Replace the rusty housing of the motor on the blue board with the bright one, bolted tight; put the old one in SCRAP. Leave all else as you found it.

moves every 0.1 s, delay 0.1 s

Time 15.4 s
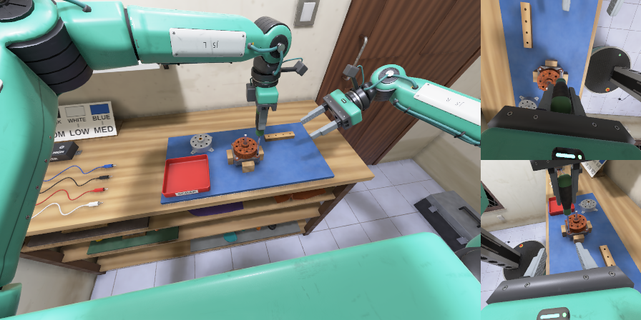C551 R550588353420558484480499598060e652562289 L515585353500600500532500405029e432519313 E490550

L499501500501437499500
L500501500501437500500
L500501500501438500500
L500501500501438500500e512481491
L499500500501437500500
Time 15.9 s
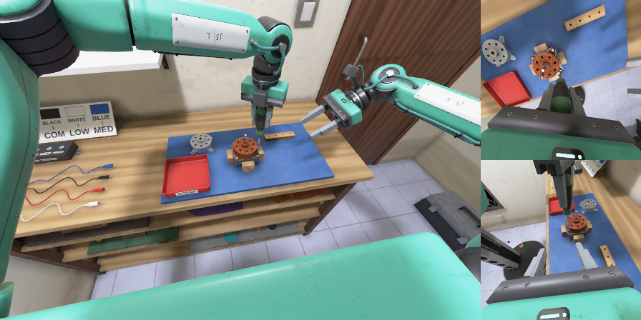C551 R550588353420558484480499598060e652562289 L515586353500600500599500487029e436510309 E490550

L499500500501437500500
L499500500502437500500
L499500500501437500500
L499500500501438501500e521482486
L500498500501442501500
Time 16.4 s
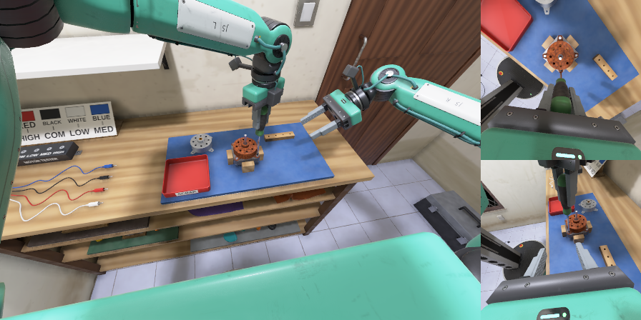C551 R550588353420558484480499598060e652562289 L515586353500600499554501584029e443501303 E490550

L500492499502462501500
L499485499502489500500
L498486499501522500500
L498494499500548500500
L499499499500560500500
